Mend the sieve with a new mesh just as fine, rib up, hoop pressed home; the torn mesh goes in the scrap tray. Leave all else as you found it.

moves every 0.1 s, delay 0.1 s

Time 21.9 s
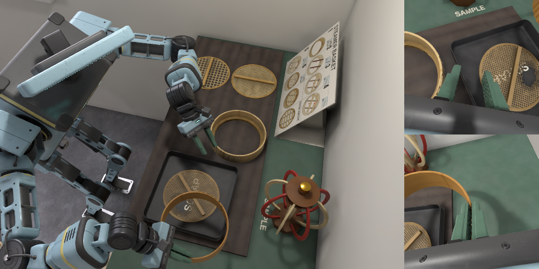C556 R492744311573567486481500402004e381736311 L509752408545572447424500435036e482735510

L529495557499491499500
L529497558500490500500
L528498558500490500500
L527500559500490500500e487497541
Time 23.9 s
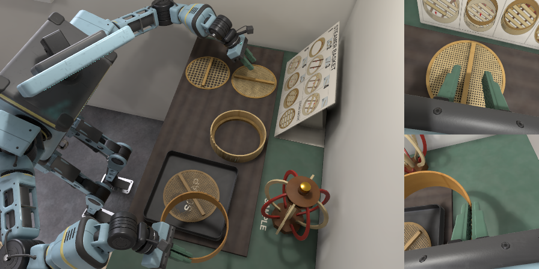C556 R492744311573567485481500402004e381736311 L553756510564575483474500403036e460734566

L509527496500498500500
L510536496500498500500
L509537497
L506530498
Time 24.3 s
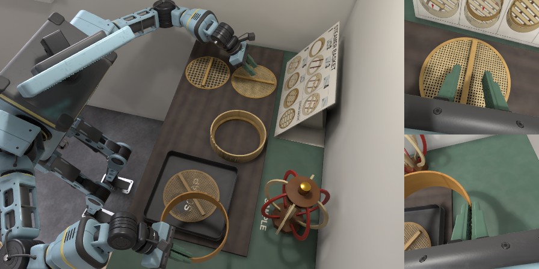C556 R492744311573567485481500402004e381736311 L556766509565575484476500403036e461736564

L503521499
L500511499
hold
hold
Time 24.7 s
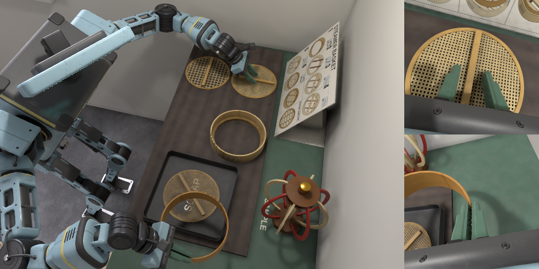C556 R492744311573567485481500402004e381736311 L558776508565575484477500403036e462740563

hold
L500500500500500500464
hold
hold
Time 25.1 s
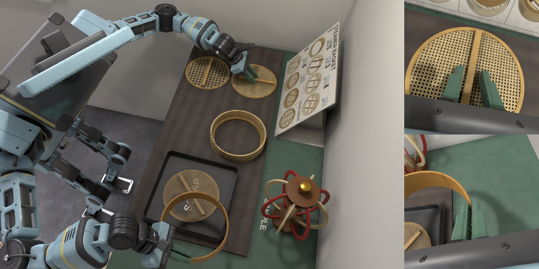C556 R492744311573567485481500402004e381736311 L558776508565575484477500403020e462740563

hold
hold
hold
R501500506500499500500 L500493500
R504501517500497500500 L500481500
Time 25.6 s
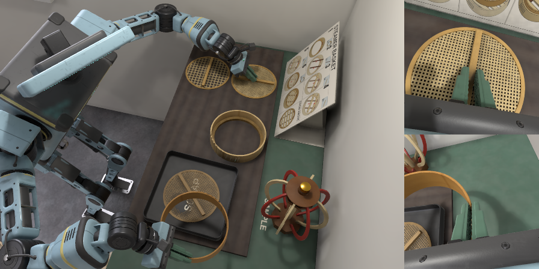C556 R492744311573567485481500402004e381736311 L558776508565575484477500403011e462740563

R508502529500495500500 L498470493500501500500
R510502538499493500500 L495465481500503500500
R511502544498492500500 L491469466500506500500
R512502545499492500500 L488476454500509500500
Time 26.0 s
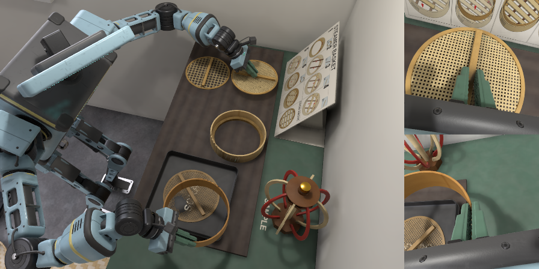C556 R495745322574567490488499401004e385738312 L557765505564575483475500403011e463737562

R512502546499492500500 L486485446500511500500e515495480
R512502545499492499500 L486491444500511500500
R511502544499492499500 L485496445500511500500
R510503542499492500500 L485501448500510500500
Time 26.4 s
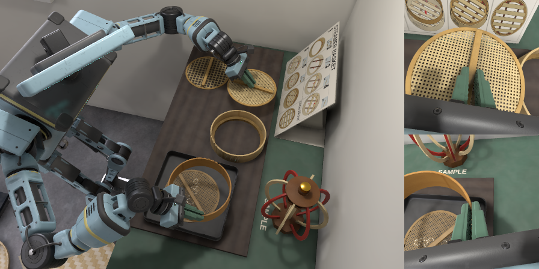C556 R501746344575566498501496400004e394739316 L550757480561575473459500409011e469735554

R509501536499493500500e519497510 L488502457499508500500
R507500526499495500500e513497507 L492501470499506500500
R503500515500497500500 L495500483500504500500
R501500506 L498500493
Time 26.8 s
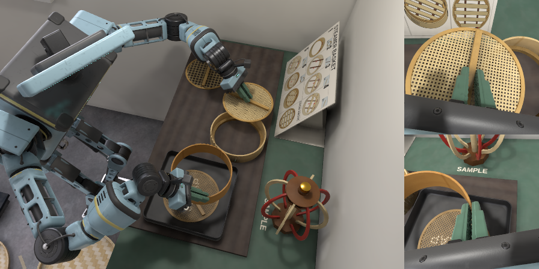C556 R504746358575567503510494401004e401739320 L546758464557574466449500414011e474737545

hold
L500500500
hold
R500500500500500500500 L498501494501500499500
L494502482503500498500
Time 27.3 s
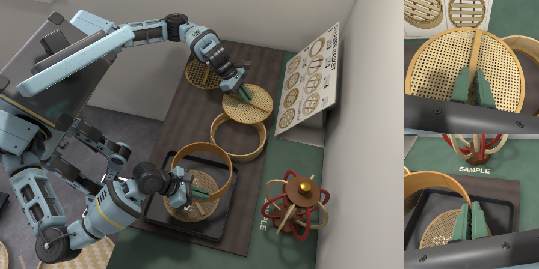C556 R505746359575567504510494401004e402739320 L546758463557575466448500414011e474737544

L490502470506500498500
L488502463507501497500
L487504462507501497500e511495468
L487505463506500498500
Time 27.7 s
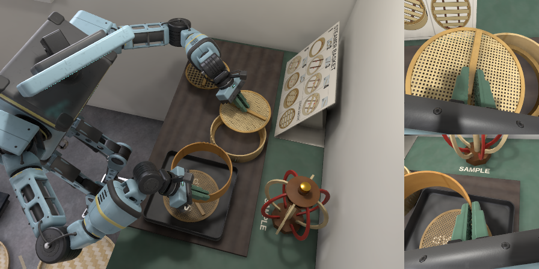C556 R505747358574567504510494401004e402739321 L542759452559575471448508415011e478737535

L489507467504500499500
L491509472
L493507478
L494503483
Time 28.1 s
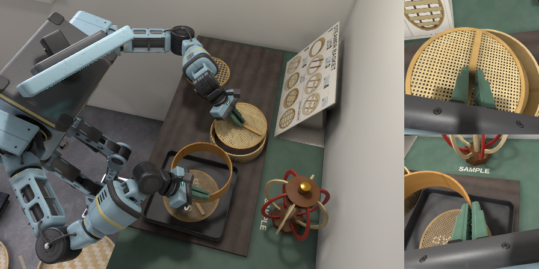C556 R505747358574567504510494401004e402740321 L538762439560576475448514416011e481736522

L496503488499500500500
L497506492498500500500
L499509496496500501500
L499511499494501502500
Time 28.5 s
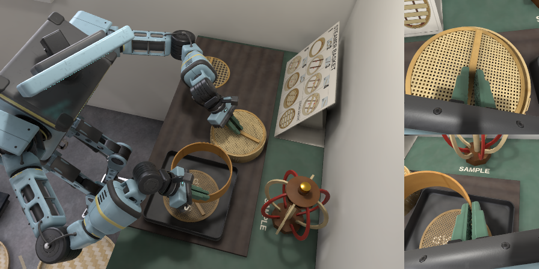C556 R505746358574567504510494401004e402740321 L536764432560576475448514416011e481738518

L500512501494501502500
L500513502495500501500
L500514501496500501500
L500514500496500501500
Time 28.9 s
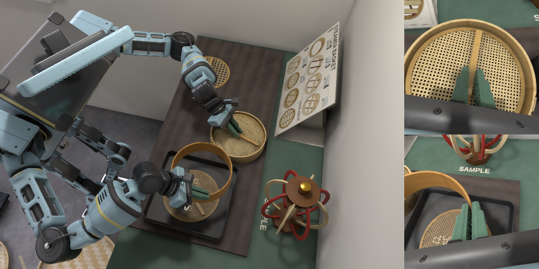C556 R505747358574567504510494401004e402740320 L535769432558575468447505415011e480742521

L501510500
L500504501
hold
hold
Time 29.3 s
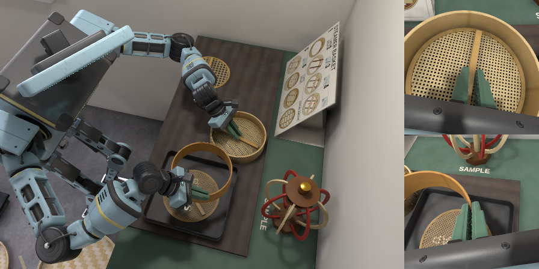C556 R505746358574567504510494401004e402740321 L535773432558574465447501415011e479745522

hold
L500502500500500501517
hold
hold
hold
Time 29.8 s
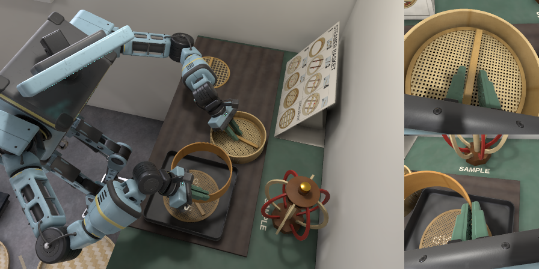C556 R505747358574567504510494401004e402740320 L535774432557574465447501415020e479745523

L500491500
L499477501
L498463504500499499500
R499499500 L497455508500498499500
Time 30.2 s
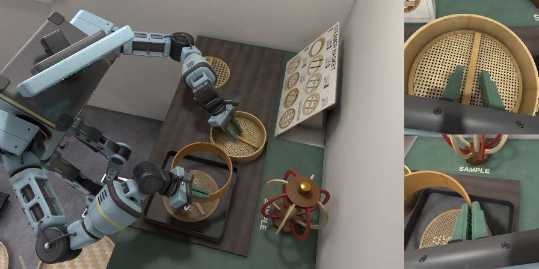C556 R505747358574567504510494401004e402740320 L535771432557574465447501415028e480743522

R504500505 L497459520500494499500e501478512
R513501513500499500500 L496471538499488499500
R524503522 L497483551498484499500
R531504529500498500500 L497489554498483498500
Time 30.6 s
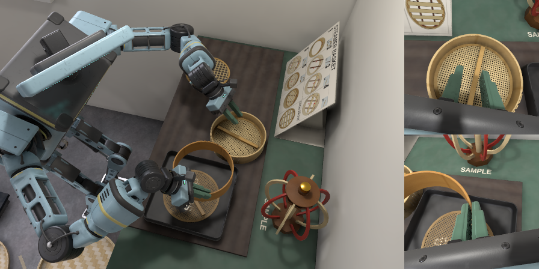C556 R507747361574567504511494401004e405739322 L533753441562573471456501410028e480735528

R534504532 L497491547499485498500
R535504532500498499500 L498494535499489499500
R535503532500498499500 L499497522499493499500
R535504532500498500500
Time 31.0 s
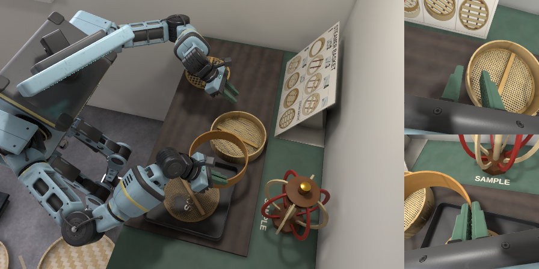C556 R521749374574567506513494401004e418739334 L532749461568571483476500403028e476734540

R535504532500498500500 L500500502501499500500
R534503531500497499500
R529502526
R521502519
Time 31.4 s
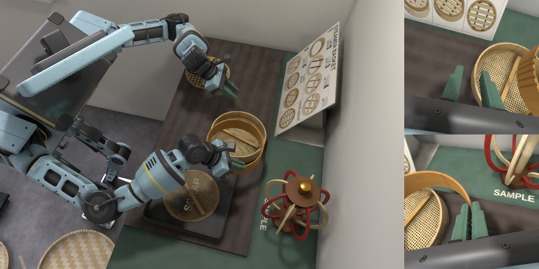C556 R536751387574567508517493402004e430737349 L532749463569571485479500402028e476734542

R512501511501499500500
R504500504
hold
R500500500
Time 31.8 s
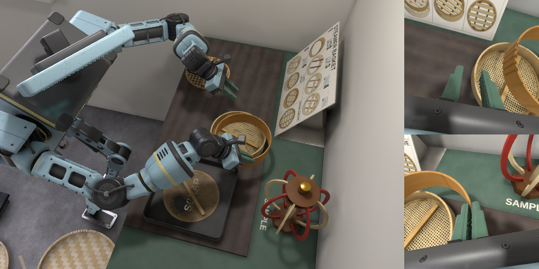C556 R542751393574567510518494402004e434736357 L532749463569571485479500402028e476734542

hold
hold
R498502511497500499500 L500500500500500500472
R496504523495500499500
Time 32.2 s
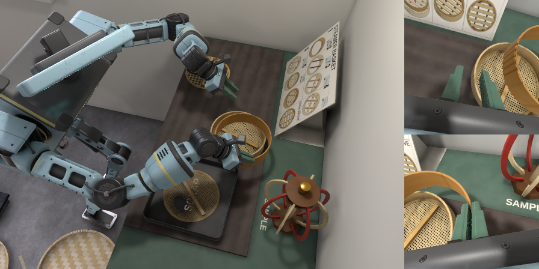C556 R543751393574567510518494402004e434736357 L532749463569571485478500402028e476734542

R495505528494500499500
R496504526495500499500
R497502520
R498501516
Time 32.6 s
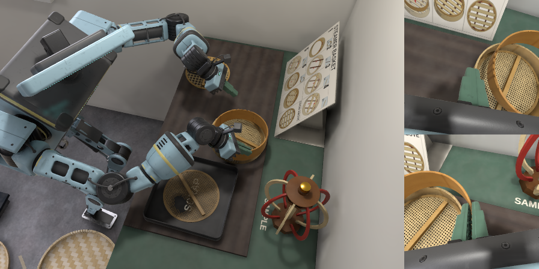C556 R541753403575566504518486403004e436736362 L532749463569571485479500402000e476734542

R498503511501500501500
R499506508502500501500 L500501498
R500511503504500501500 L500506492
R500515500505500500500 L501512486
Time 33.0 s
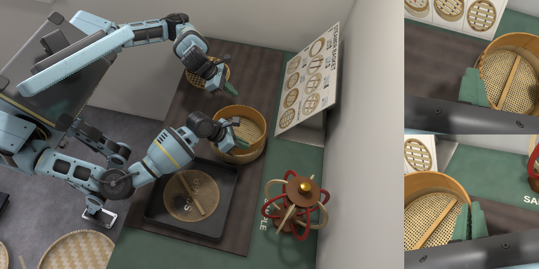C556 R540755409574567504518486403004e437736364 L532749463569571485479500402000e476734541

R500517498505500500500 L502516485
R500517498 L502518488e502505493
R500515499502500500500 L501519494
R500513500502500501500 L500518498
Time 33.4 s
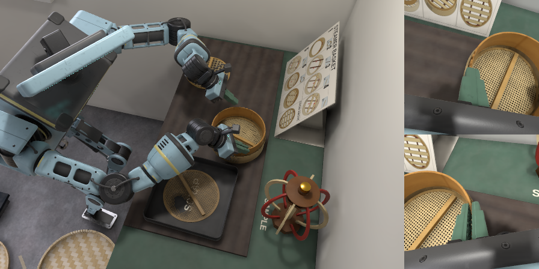C556 R540762408574566508518492402004e436741363 L533755457569571485479500402000e477737537

R500510500 L500515500
R500508500 L500510500
L500508500
L500509500
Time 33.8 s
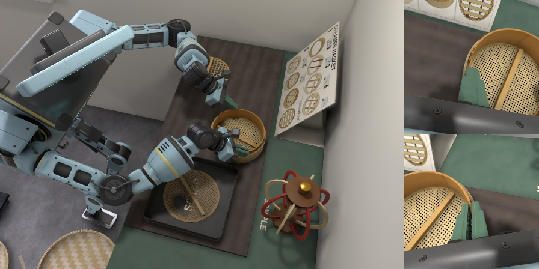C556 R540765408574566510518494402004e435743363 L533761457570570485479500402000e477739537

L501509501
hold
hold
L500509500
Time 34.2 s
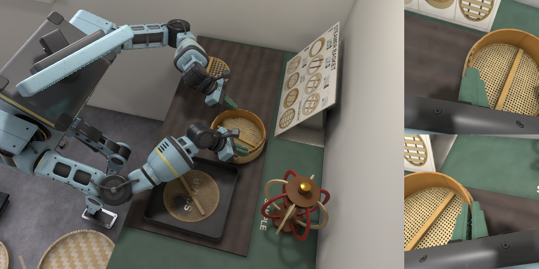C556 R540765408574566510518494402004e435743363 L533761457570569485479500402000e476740538

L500507500
R499505500 L500496500
R499502500 L500483501
R499500500 L495465501
R499497499 L486457503
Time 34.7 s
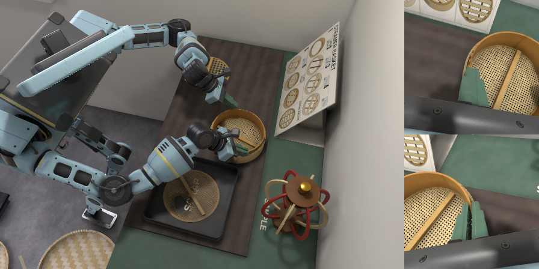C556 R540765408574566509518494402004e435743363 L533757457569571485479500402000e477738537

R499495499 L482456504
R500493500 L482461504e502478500
L486470503
L490479503
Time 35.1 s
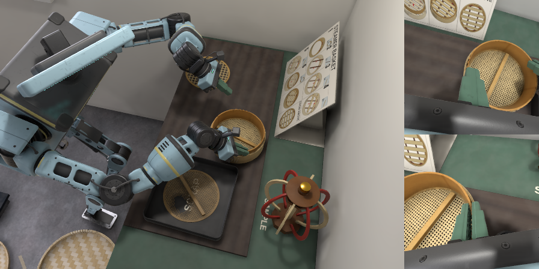C556 R540764408574567509518493402004e436742363 L526740458569570485478500402000e478730537

L495489501
hold
hold
hold
R500503500
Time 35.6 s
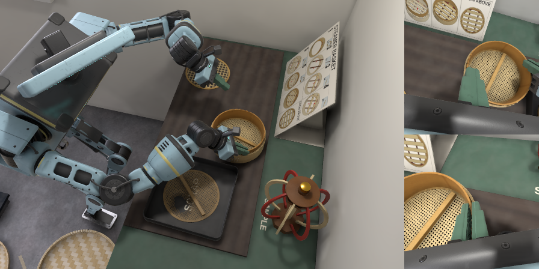C556 R540763408574567509518493402004e436742363 L523735459569571485478501402000e478727537

R500506500
R500506500
hold
hold
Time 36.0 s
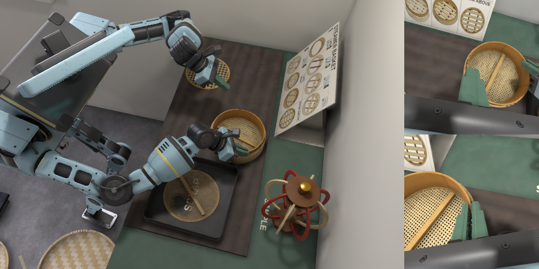C556 R540765408574567509518494402004e435743363 L524735459569571485478501402000e478727537

R499500500500500500536 L500500500500500500540
hold
R500500500
hold
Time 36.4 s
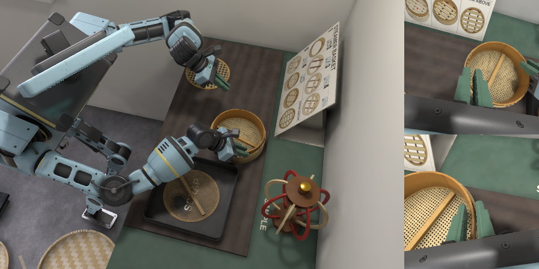C556 R540765408574566510518494402022e435744363 L523735459569571485478501402013e478727537

hold
hold
R500498500
R499489500
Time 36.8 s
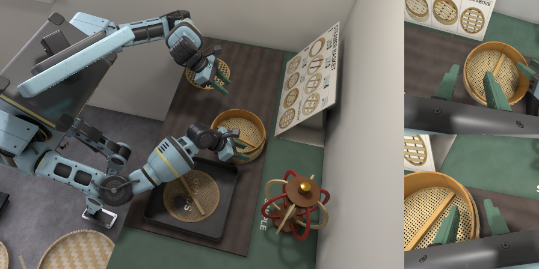C556 R540765408574567510518494402040e435743363 L523735459569571485478501402040e478727537

R496477500
R491466499e500481492
R486461498
R482460497
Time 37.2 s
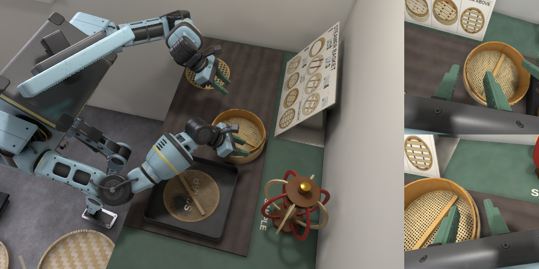C556 R538756408574567510518494402040e436739361 L524735459569571485478500402040e478727537

R482464497
R486472497
R490482499
R495491500
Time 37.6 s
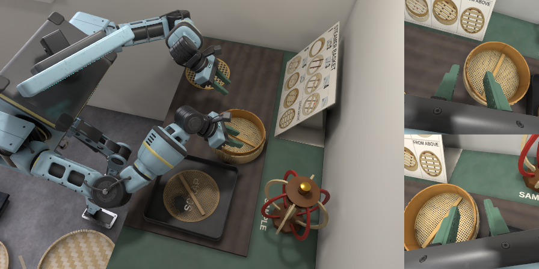C556 R531741407574566510518494402040e435732357 L523735459569571485478500402040e478727537

hold
hold
hold
hold
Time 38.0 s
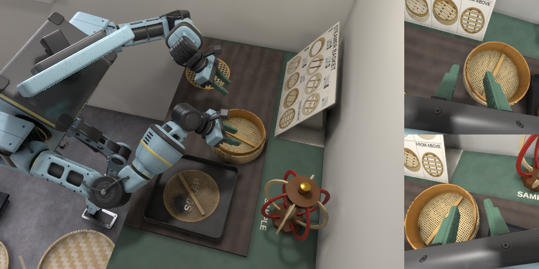C556 R530738407574567510518494402040e434731356 L523735459569571485478500402040e478727537

hold
hold
hold
hold
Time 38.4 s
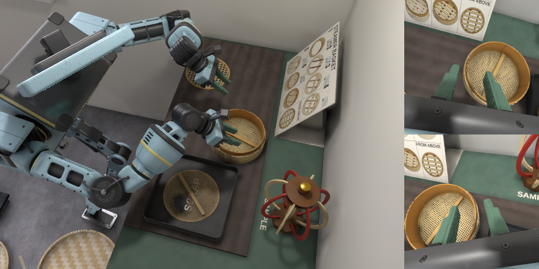C556 R530738407574567510518494402040e434731356 L523735459569571485478501402040e478727537

hold
hold
hold
hold
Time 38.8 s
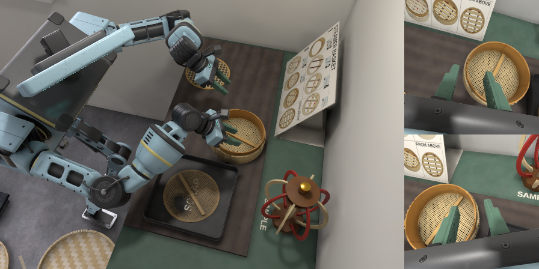C556 R530738407574567510518494402040e434731356 L523735459569571485478501402040e478727537

done
